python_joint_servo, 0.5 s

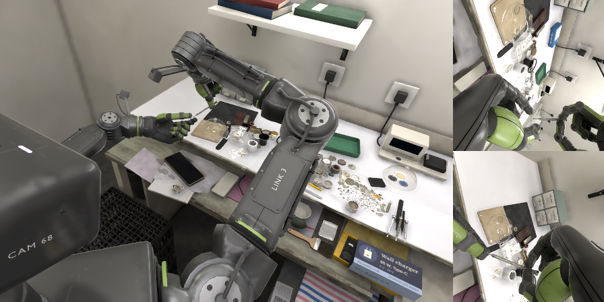R joints 124 46 -106 90 75 -92 40, 543 -331 1111, -14 -37 -92, 98 -17 -8, 0, tips 17 37 106, 19 51 108, 6 44 67, -10 42 59, -22 41 54. L joints 72 -8 -61 46 127 -49 80, 543 -263 1076, -32 -85 43, -35 52 78, 7, tips 15 -31 124, 15 -62 125, 7 -44 74, -10 -40 65, -21 -39 59. Torso joints 369. Camera -110 -171 1544, 71 -23 -67, -25 -97 7
right.servo_j([2.164, 0.801, -1.851, 1.566, 1.311, -1.607, 0.695])
right.gripper.move(0.000)
right.move_thumb(0.017, 0.037, 0.106)
right.move_index(0.019, 0.051, 0.108)
right.move_middle(0.006, 0.044, 0.067)
right.move_ring(-0.010, 0.042, 0.059)
right.move_little(-0.022, 0.041, 0.054)
left.servo_j([1.252, -0.133, -1.058, 0.807, 2.219, -0.850, 1.400])
left.gripper.move(0.007)
left.move_thumb(0.015, -0.031, 0.124)
left.move_index(0.015, -0.062, 0.125)
left.move_middle(0.007, -0.044, 0.074)
left.move_ring(-0.010, -0.040, 0.065)
left.move_little(-0.021, -0.039, 0.059)
torso.move(0.369)

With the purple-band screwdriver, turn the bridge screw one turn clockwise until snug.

right.servo_j([2.164, 0.799, -1.851, 1.566, 1.312, -1.607, 0.695])
right.move_thumb(0.018, 0.040, 0.105)
right.move_index(0.020, 0.049, 0.106)
right.move_ring(-0.010, 0.041, 0.060)
right.move_little(-0.021, 0.040, 0.054)
left.servo_j([1.277, -0.185, -1.052, 0.743, 2.230, -0.849, 1.385])
left.gripper.move(0.002)
left.move_thumb(0.015, -0.034, 0.123)
left.move_index(0.015, -0.059, 0.124)
left.move_middle(0.007, -0.044, 0.068)
left.move_ring(-0.010, -0.041, 0.061)
left.move_little(-0.021, -0.040, 0.055)
